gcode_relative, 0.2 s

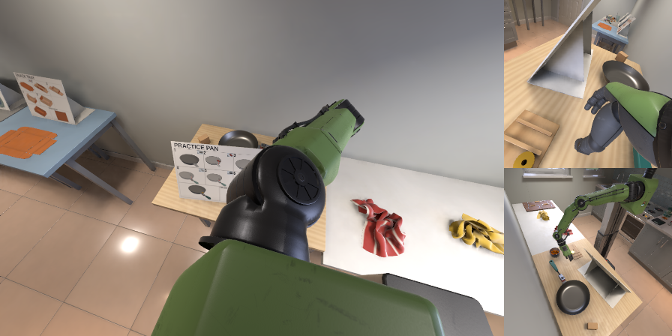R 27 -599 91, -10 23 -97, 99 -3 -11, 59, tips 15 12 124, 24 85 126, 6 86 125, -10 40 66. Base. Head -74 56. Camera 70 -70 804, 15 -54 -83, -96 -27 0

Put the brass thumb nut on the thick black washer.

G91 G1 X-30.9 Y28.6 Z-3.9 A1.4 B-3.5 C4.2 S48.4
M100 (thumb) 0.0 1.0 0.1
M100 (index) 0.2 -3.5 0.0
M100 (middle) 0.0 -2.5 0.1
